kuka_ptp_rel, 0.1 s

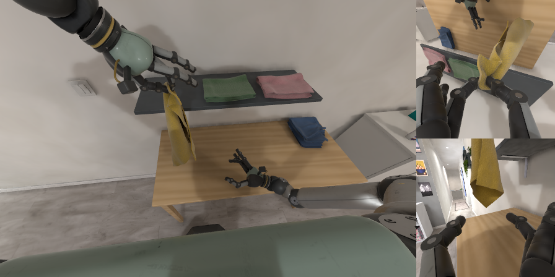R joints 36 61 -107 97 46 44 145, 397 -142 165, 38 92 12, 93 -38 -1, 74, tips 0 -47 145, 23 103 129, 0 45 147, -23 103 129. L joints 128 45 -85 121 -72 24 89, 470 64 560, 32 -43 -84, 9 90 -43, 0, tips 0 8 144, 23 -78 145, 0 -6 148, -23 -78 145. Torso joints 827. Base. Head -6 52. Camera 129 -9 766, 61 -6 -79, -10 -99 0

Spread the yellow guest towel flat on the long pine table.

R: PTP_REL {A1 0.04, A2 0.23, A3 -0.04, A4 0.24, A5 -0.04, A6 0.03, A7 -0.06}
R: GRIP(74.9)
L: PTP_REL {A1 -0.31, A2 0.90, A3 0.26, A4 0.77, A5 0.81, A6 -0.42, A7 -3.23}
